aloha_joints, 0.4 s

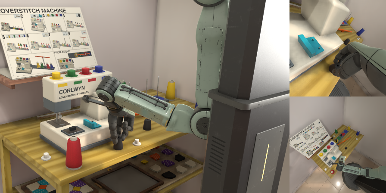R joints -36 -11 117 -38 -108 87, 395 82 48, -1 2 -100, 46 -89 -2, 22, tips 19 33 149, 31 72 150, 9 76 150, -13 49 72. Torso joints 675. Base. Camera -598 759 615, 74 -60 -31, -61 -79 6
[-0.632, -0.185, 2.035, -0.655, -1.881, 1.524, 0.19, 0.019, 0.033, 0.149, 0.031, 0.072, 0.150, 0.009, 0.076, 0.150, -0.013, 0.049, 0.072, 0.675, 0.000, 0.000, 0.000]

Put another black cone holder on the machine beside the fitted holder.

[-0.588, -0.183, 2.149, -0.675, -1.931, 1.393, 0.06, 0.020, 0.046, 0.146, 0.030, 0.066, 0.148, 0.008, 0.070, 0.148, -0.013, 0.050, 0.069, 0.675, 0.000, 0.000, 0.000]
